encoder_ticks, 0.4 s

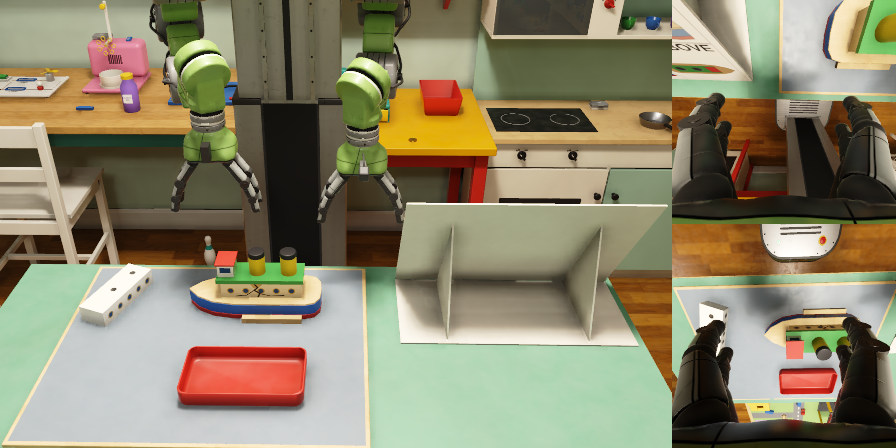R joints -18 -47 92 72 106 164 34, 375 -101 974, 0 0 -100, 0 100 0, 126, tips 18 -74 147, 18 74 147, -18 74 147, -18 -74 147. L joints -6 -57 89 81 120 148 -143, 352 167 937, 0 0 -100, 0 -100 0, 126, tips 18 74 147, 18 -74 147, -18 -74 147, -18 74 147. Torso joints 735. Base. Camera 1451 144 1585, -85 -2 -52, -2 100 0
1843,1517,3098,2872,3252,3913,2433,126,18,-74,147,18,74,147,-18,74,147,-18,-74,147,1974,1396,3055,2973,3414,3729,416,126,18,74,147,18,-74,147,-18,-74,147,-18,74,147,735,0,0,2048

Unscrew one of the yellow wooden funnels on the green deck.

1854,1516,3100,2870,3247,3918,2440,126,18,-71,147,18,71,147,-18,71,147,-18,-71,147,1973,1389,3080,2961,3404,3743,401,126,18,71,147,18,-70,147,-18,-71,147,-18,70,147,735,0,0,2048
